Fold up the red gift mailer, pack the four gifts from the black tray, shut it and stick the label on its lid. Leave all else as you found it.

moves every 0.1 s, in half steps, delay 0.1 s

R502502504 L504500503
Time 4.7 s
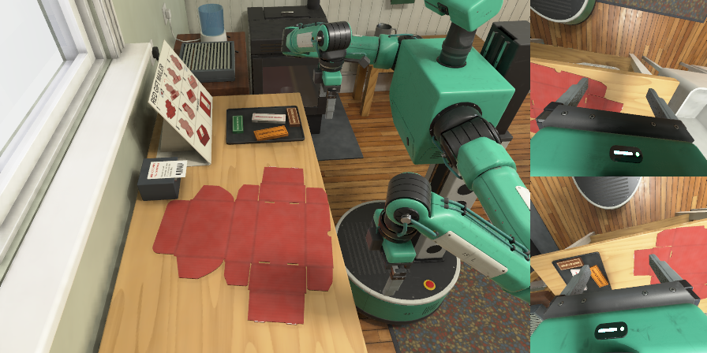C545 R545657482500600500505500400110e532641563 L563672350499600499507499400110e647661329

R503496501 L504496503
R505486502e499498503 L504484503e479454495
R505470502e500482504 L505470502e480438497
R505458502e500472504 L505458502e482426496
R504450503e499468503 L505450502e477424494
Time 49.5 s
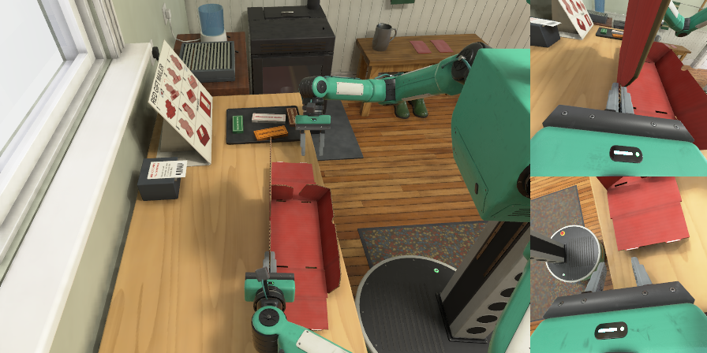C545 R538700471500582442400500500054e621682544 L503695372499525597600502500003e589664275

R504518464501500502540
R503496458500500500525
R503472458502500504500 L503502501500500500500
R505456457505500509500 L503506505498500501500
R504452455508500516500 L504510507496500502500
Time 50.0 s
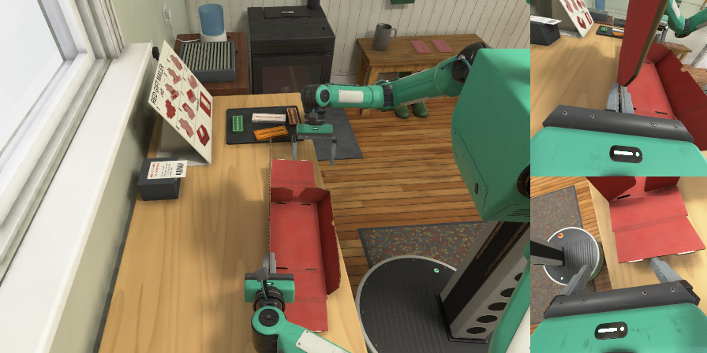C545 R538699461498583444400498500110e618685539 L503696372499527596600502501003e589664274

R501452450511500521500 L504514507492498502500
R502458443514502527500 L503514505492498502500
R502468438516502530500 L502510504494500501500
R500480439518504529500
R498490440519506528500 L503504501
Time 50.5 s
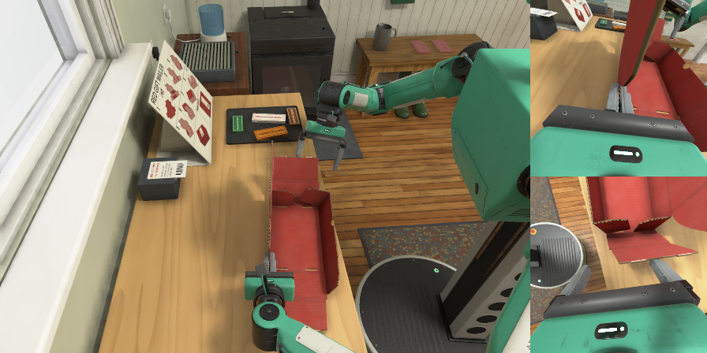C545 R538688446477587456403475501110e608685533 L503698373500531595600502500003e587663275

R499500442519506528500
R499506446520508526500
R500510448523510522500
R500514448523510517500
R501516450519508510500
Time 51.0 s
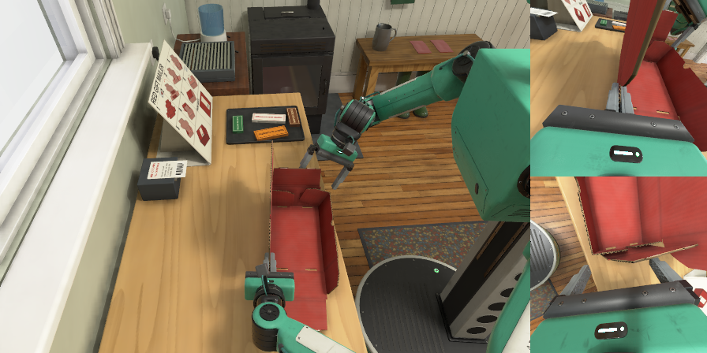C545 R537689430454585477412453501110e596688519 L503698373499531595600502500003e587664275

R502518456513506504500
R502512474507504501500
R504506491
hold
hold
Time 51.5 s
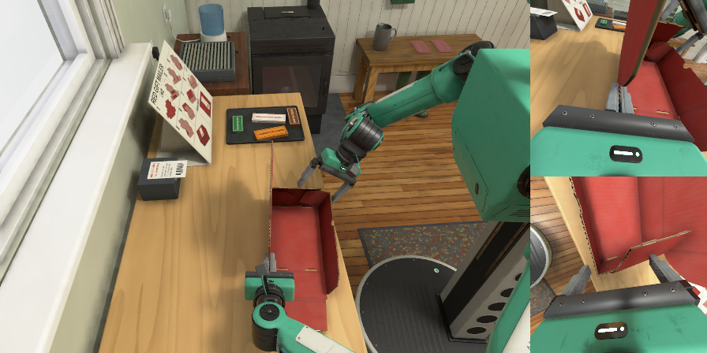C545 R536691423450585487414449501110e589690507 L503698373499531595600502500003e587663275

R503504501499498498460
R503504501499498498460
R504504498500498500460 L501502502498498501500
R504504498502498499467
L503502501
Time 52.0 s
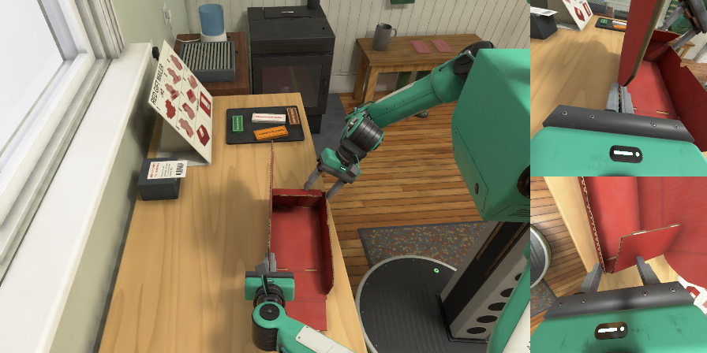C545 R536691423449585486414449501064e589690507 L503698373499532595600502500003e587663275

R504504503499498498500
hold
hold
R502504499501500497500
R497508490501500493500
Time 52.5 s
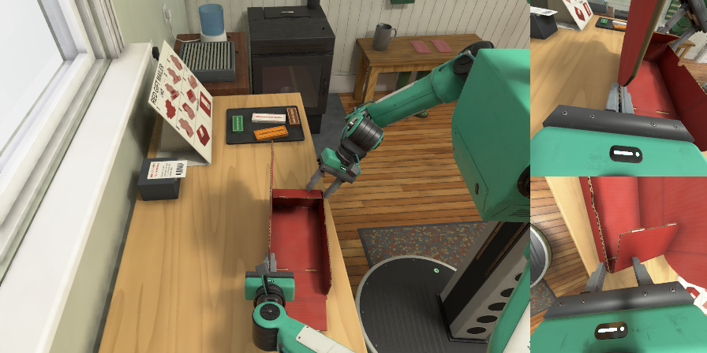C545 R536691423450585486414449501050e589690507 L503698373499532595600502500003e587663275

R491510478500502487500
R486510473499502485500
R487508475500502487500
R493506486
Re490492498
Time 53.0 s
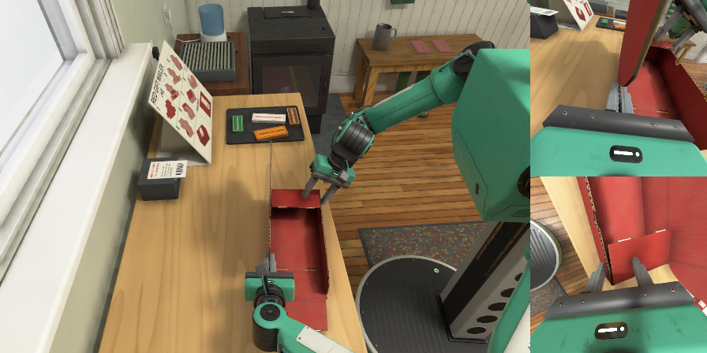C545 R533693417459590487409459502050e585690500 L503698373499532595600502501003e587663275

hold
hold
R499516498497498486500
R498530496494496471500
R496536497493496465500
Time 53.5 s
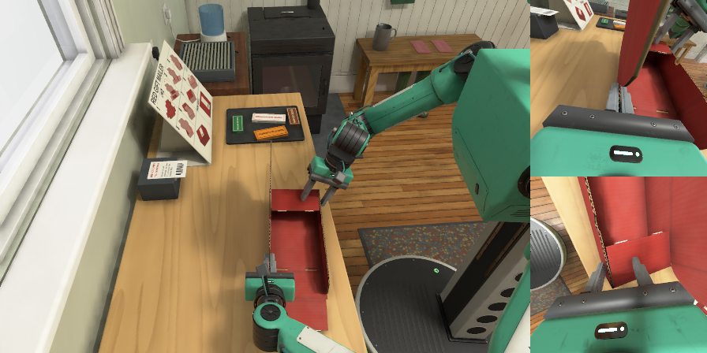C545 R533694416465593486406465502050e584690498 L503698373498532595600502501003e588663275

R498538501496498466500
R500538504499498467500
R499536507499500467500
R501520506499500480500
R503508505501500493500
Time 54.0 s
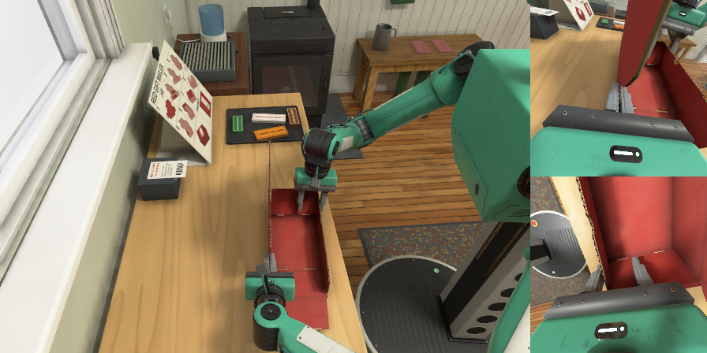C545 R532703416495598482400495501050e584692494 L503698373498532595600502501003e588663275

hold
hold
hold
R501504511507488505540e478474514
R499504516515474510540e464452535
R497504520515470512540e464452530
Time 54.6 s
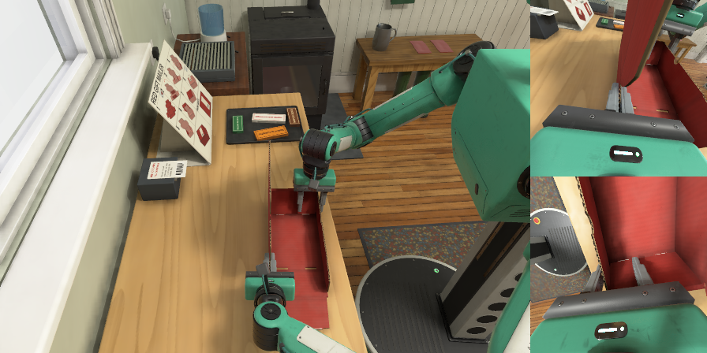C545 R532703417496598483400496499050e583690495 L503698373498532595600502501003e588663275

R497504520515470512527e466452527
R499504519517468511500e466446527
R499502519517470511500e473456518
R496502518515470510500
R494502519514468509500
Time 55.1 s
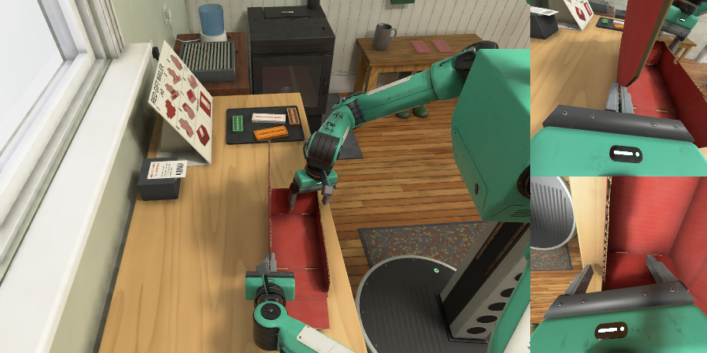C545 R531704422487599497407486466100e576678504 L503698373498532595600502501003e588663275

R494502519513466507500
R493502517513466507500
R492502515513468507500
R492502515513468507500
R490502515513468507500
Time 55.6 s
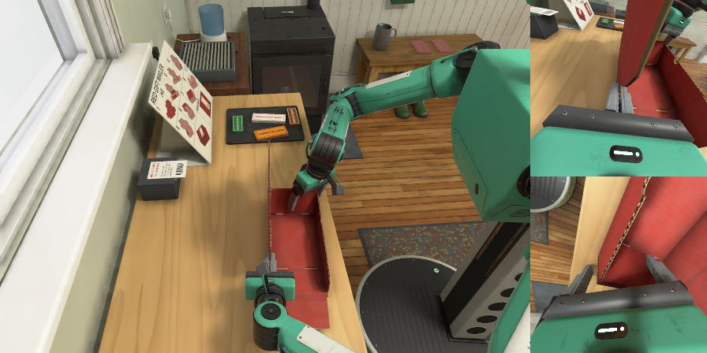C545 R528704426479598504424486437100e574672509 L503698373498532595600502501003e588663275

R489502513512468510500
R488500511512468510500e489474510
R488500511512468510500 L503502501
R486500512512468510500
R488502511512468510500
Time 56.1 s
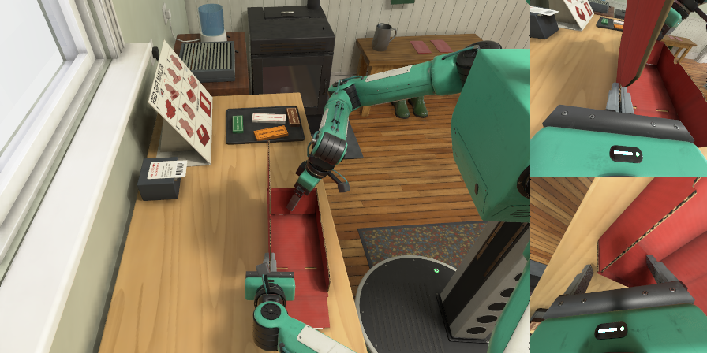C545 R525704429470595506447489416100e572666513 L503698373498532595600502501003e588663275

R487502509510468511500
R486502507510468511500
R485500506510468511500
R487500505508468511500e502496508
R484500504509468513500
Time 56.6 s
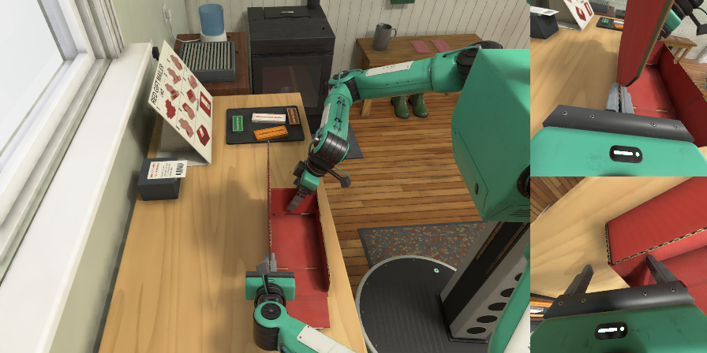C545 R520704431457590504480495402100e572661517 L503698373498532595600502501003e588663275

R486500503508470511500
R492500502505482509500
hold
R504502503500500500500
hold
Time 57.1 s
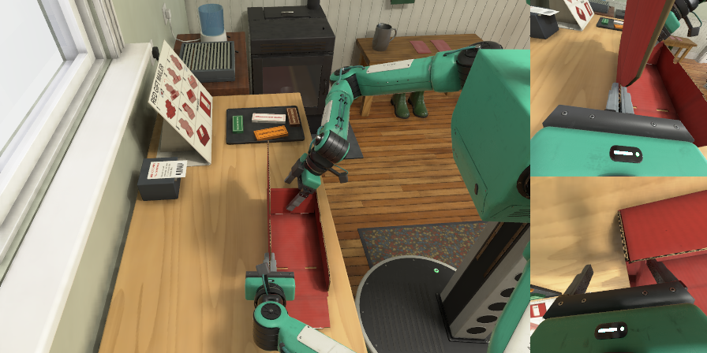C545 R517703432449586499501499400100e574660521 L503698373498532595600502501003e588663275

hold
R499510480500498500460
R495518464500498500460
R498514474502498499460
R503506492502498499460
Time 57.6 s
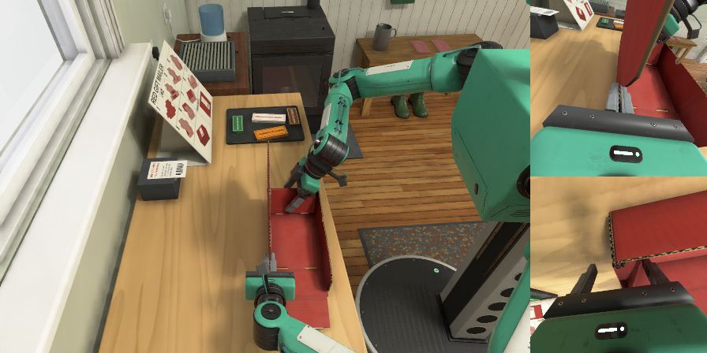C545 R516705428450586498502499400073e572661518 L503698373498532595600502501003e588663275

R503502501500500500460
R504502507501502502464
R504504507
hold
hold
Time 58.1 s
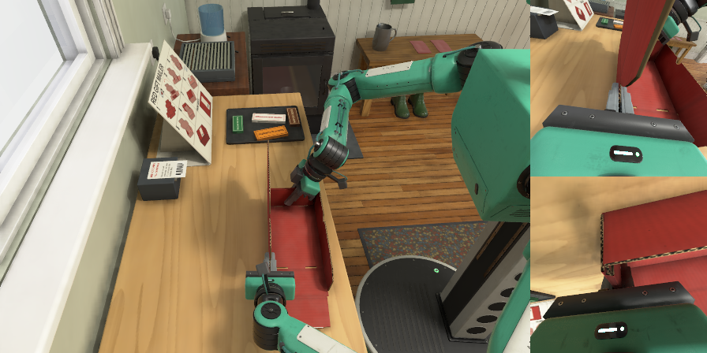C545 R516705427449586498502499400009e572662517 L503698374498532595600502501003e588663275

hold
R502508499499498498497
R502512499
R504518498
R504526498499500498508
R504532498
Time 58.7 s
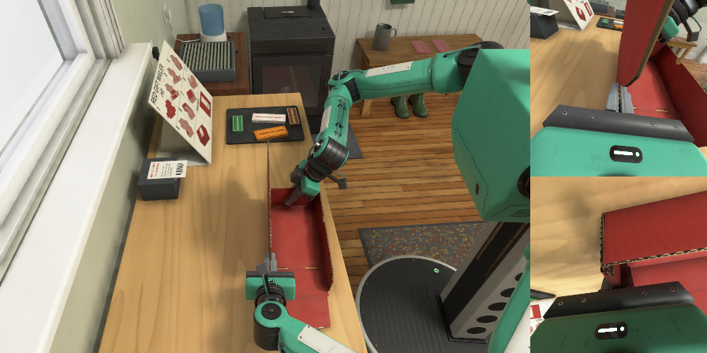C545 R516705427449586499502500400009e572662517 L503698373498532595600502501003e588663275

R502530499
R502528499
hold
hold
hold
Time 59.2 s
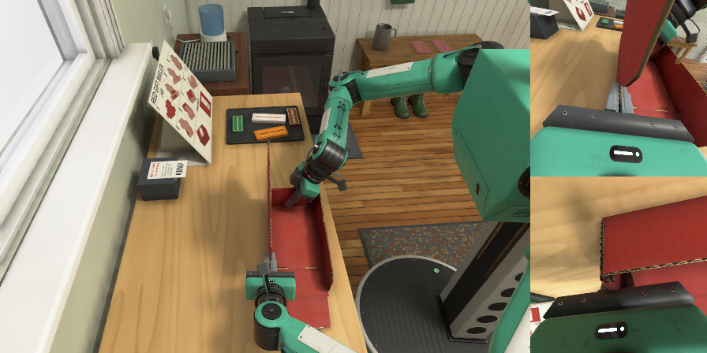C545 R516707427451587499502500400009e572663516 L503698373498532595600502501003e588664275

R499520498500500504490 L501502497498502501540
R499516498 L501504488498500501540
R499512498 L503508467495498498540
R499508498 L507508449494498497524
L513508443493498499500
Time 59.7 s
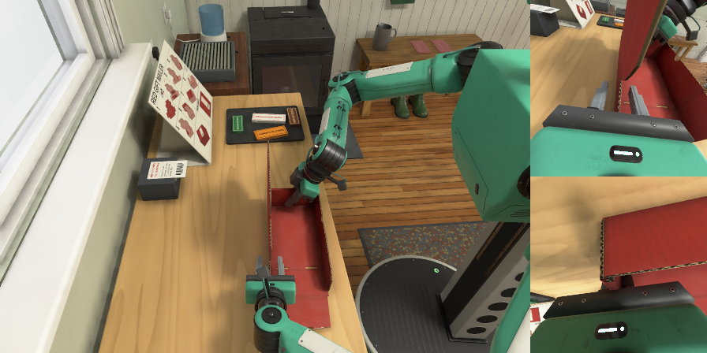C545 R516707427452588499502500400009e572663516 L503699371498533594600502502039e589663273

R499508498498500505500 L521508446493498499500e503490494
L540504468e507492492
R500508500 L554502492500498500500e513498491
L559504510500496500500
L556502520499494503500
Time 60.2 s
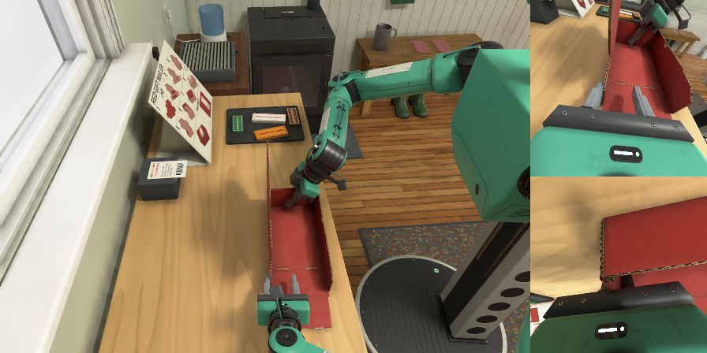C545 R516707427452588499503500400009e572663516 L511701359496537593600501504052e598658265

L548504536500492504500
L538504546500488504500
L517502554500486504500
L500502556499486507500
L483502554499486507500
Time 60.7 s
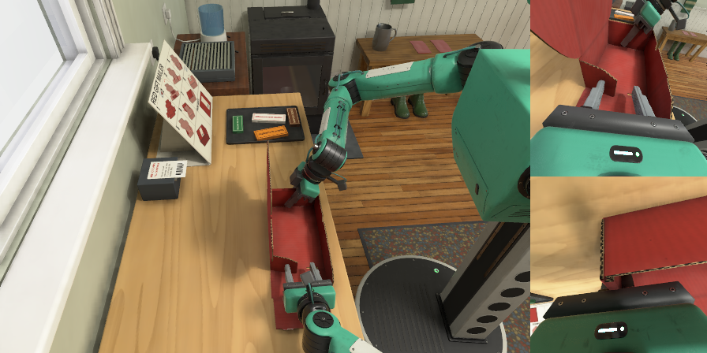C545 R516707426451587498504500400009e572662516 L522701367487537592599504513052e604657261

L473502548500486504500
L465502536500488504500
L464502526500492504500
L478502514
hold
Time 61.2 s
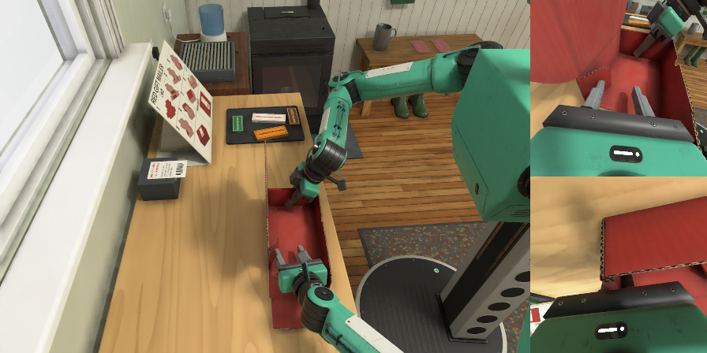C545 R516707427452588499502500400009e572663516 L515701380474536589596509525052e597660267

hold
L506502495
L526500468495508496500
L545500436494518492500e512482485
L541498415489520492500
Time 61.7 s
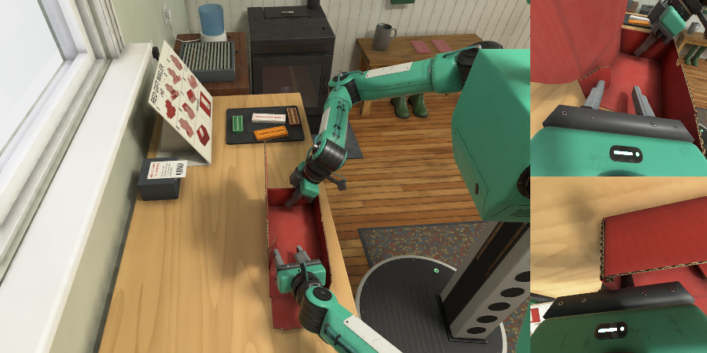C545 R516707427452588499502500400009e572663516 L515701378476538589597508523052e598659265

L533500408485518492500
L542502412482514491500
L559506422480512492500
L574506439481510494500
L582508455483508493500
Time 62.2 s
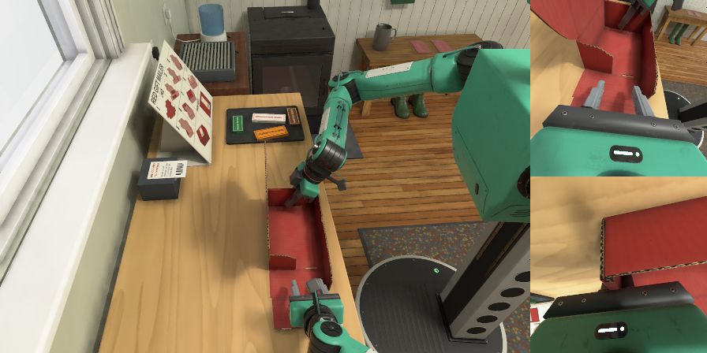C545 R516707427452587499503500400009e572662516 L527702354492551585600503508052e609647255

L590510478484506495500
L595510500487502498500
L587510515491500500500
L568510526493500499500
L535510541495502498500
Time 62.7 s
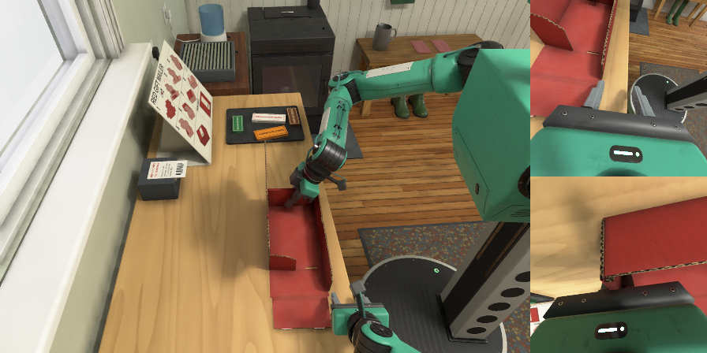C545 R516707427451587499503500400009e572662516 L551704350496562578600501504052e622635249

L497510551
L464508539
L446504522e432542529
L440502520
L442500531
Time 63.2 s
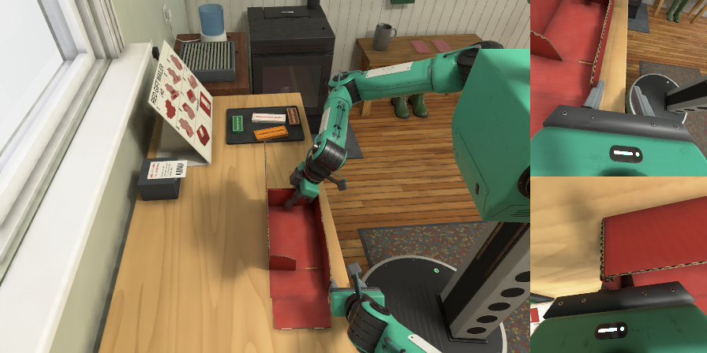C545 R516707427452588499503500400009e572662516 L548705359498564577600500503052e614641252

L455500548
L472502562
L493502569
L509502565
L511500542
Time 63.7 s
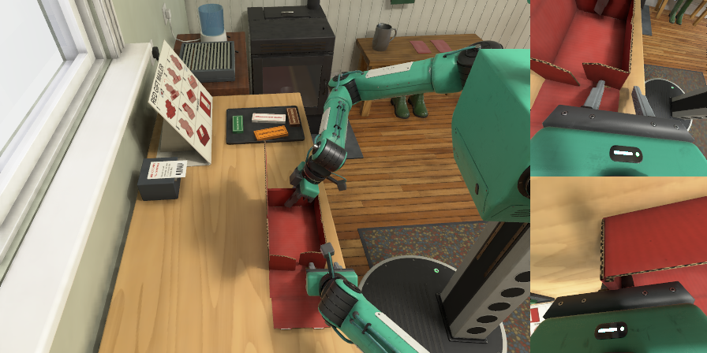C545 R516707427452588499502500400009e572662516 L538705370498564577600500503052e601649260

hold
hold
hold
hold
hold
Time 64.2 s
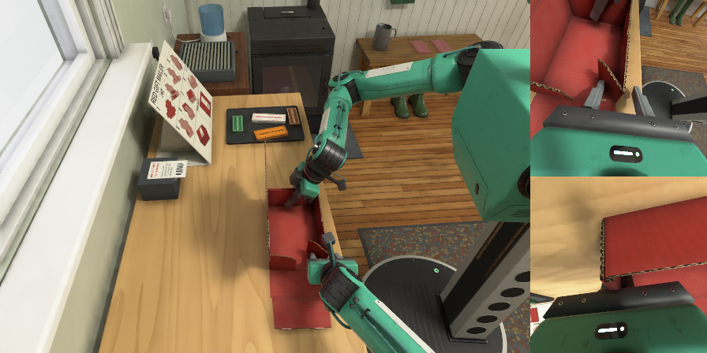C545 R516707427451587498503500400009e572662516 L539705377497564577600500503052e598650262

L503504501
hold
hold
hold
L504502503498500501460
L504502503498500501460
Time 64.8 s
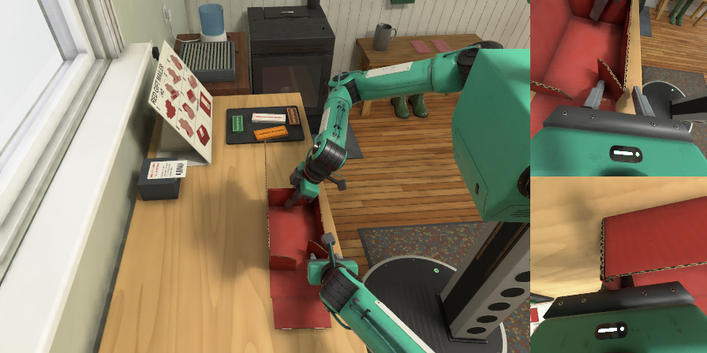C545 R516707427452587498503500400009e572662516 L539706377497564577600500503051e599651262

L504502503500500500469
L503502501
L503502501500500500497
hold
hold
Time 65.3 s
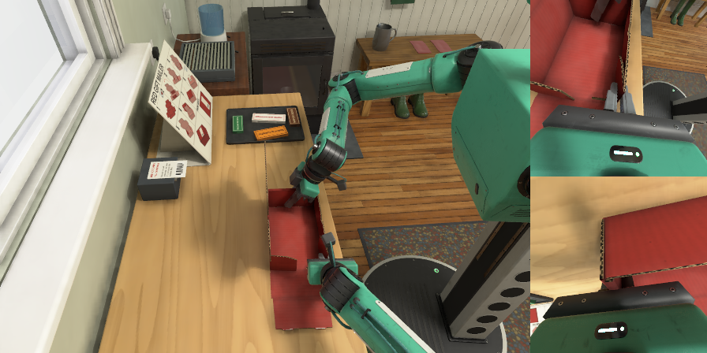C545 R516707426452588498503500400009e572662516 L539706377496564577600501504007e599650262

hold
L505500497499502498540
L506496490497502499540
L504486469496502500536
L501474445494502501500
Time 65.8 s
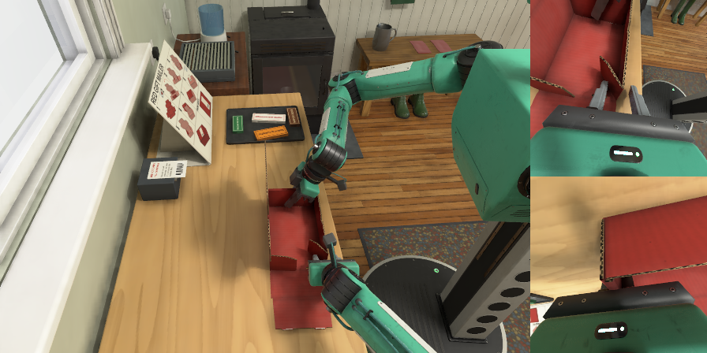C545 R516707427451587498503500400009e572662516 L539705375496565576600501504047e599650261

L494464420488510504500
L489458402483520507500
R501508502496500505500 L486460395481528507500
R501508502490500503500 L481466390482532509500e490476498
R501508502488502504500 L481482390484536513500
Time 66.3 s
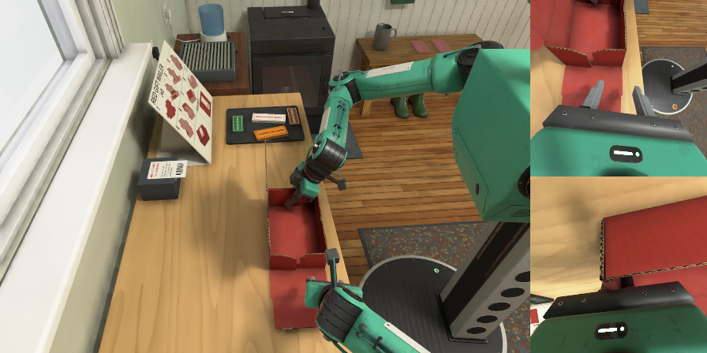C545 R516707427452587497503498400009e573663517 L536694350504575567599506488055e608639254

R501508502487502505500 L482500392485536515500
R501508502487500505500 L481512390487536514500
R501508502488500504500 L482514401489534513500
Re503502501 L489510440493522508500
L497506481
